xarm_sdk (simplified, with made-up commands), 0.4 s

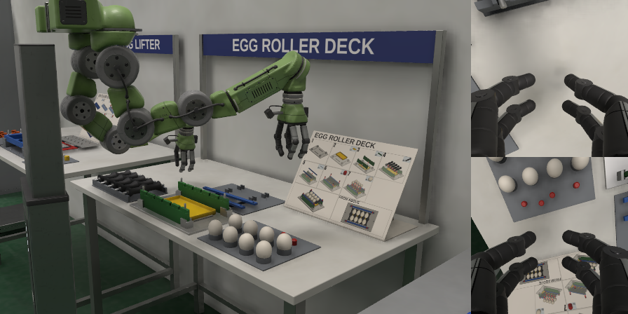R 558 -335 1111, 0 0 -100, 0 100 0, 30, tips 18 -23 146, 18 23 147, -18 23 147, -18 -23 147. L 450 301 937, 0 26 -97, 4 96 26, 34, tips 19 25 147, 18 -25 146, -18 -25 146, -18 25 147. Base. Camera -232 -1546 1434, 43 87 -23, 90 -45 0
right.set_servo_cartesian([557.5, -335.0, 1111.2, -179.9, -0.2, 180.0])
right.set_gripper_position(205)
right.move_thumb(18.4, -23.0, 146.3)
right.move_index(18.4, 23.4, 146.7)
right.move_middle(-18.4, 23.4, 146.7)
right.move_ring(-18.4, -23.4, 146.7)
left.set_servo_cartesian([450.1, 301.0, 936.7, 164.9, -0.4, 177.6])
left.set_gripper_position(226)
left.move_thumb(18.6, 24.7, 146.7)
left.move_index(18.4, -24.8, 146.4)
left.move_middle(-18.4, -25.4, 146.3)
left.move_ring(-18.4, 24.7, 146.8)
base.move(0.0, 0.0, 0.0)

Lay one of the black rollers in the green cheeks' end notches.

right.set_servo_cartesian([554.0, -337.8, 1112.2, -180.1, 0.0, 180.0])
right.set_gripper_position(209)
right.move_thumb(18.4, -23.0, 146.0)
right.move_index(18.4, 23.9, 146.9)
right.move_middle(-18.4, 23.9, 146.9)
right.move_ring(-18.4, -23.9, 146.9)
left.set_servo_cartesian([447.3, 298.4, 939.0, 164.9, 0.1, 177.6])
left.set_gripper_position(230)
left.move_thumb(18.7, 25.4, 146.7)
left.move_index(18.4, -25.2, 146.2)
left.move_middle(-18.4, -25.2, 146.3)
left.move_ring(-18.4, 24.8, 146.7)
base.move(-38.6, -70.3, 6.6)
